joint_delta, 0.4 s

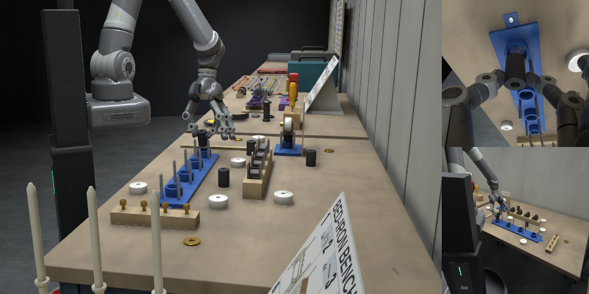R joints -43 19 -73 142 0 42 -2, 306 -179 99, -15 -14 -98, 67 -75 0, 24, tips 0 -25 175, 30 94 176, 0 22 177, -30 94 176. Torso joints 767. Base. Camera -207 -1558 443, 37 89 -26, 92 -39 -1

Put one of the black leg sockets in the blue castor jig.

R534516539501529482491485t500521492i500500500m500468485r500500500 B500500500
